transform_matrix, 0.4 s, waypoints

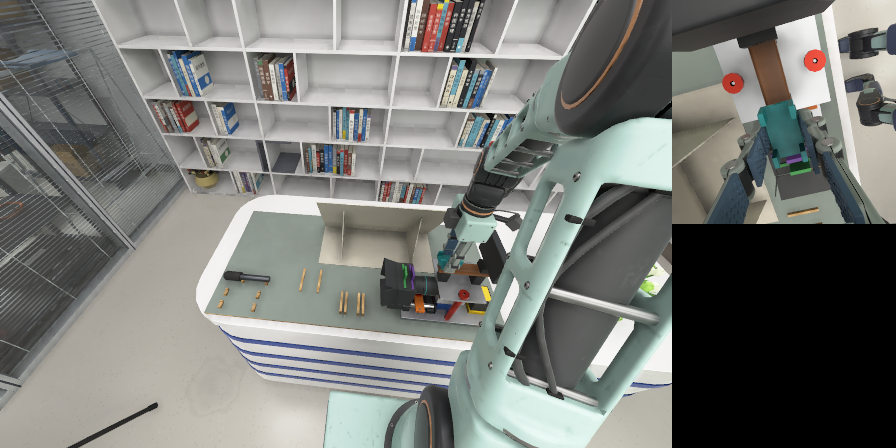R 428 -108 245, 0 0 -100, -100 0 0, 33. Base. Camera 0 144 786, 69 7 -72, 11 -99 0
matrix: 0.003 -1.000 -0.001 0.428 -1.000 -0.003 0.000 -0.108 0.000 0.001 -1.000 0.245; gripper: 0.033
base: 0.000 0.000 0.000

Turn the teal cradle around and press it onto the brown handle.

matrix: 0.046 -0.999 -0.001 0.428 -0.999 -0.046 0.000 -0.108 0.000 0.001 -1.000 0.259; gripper: 0.021
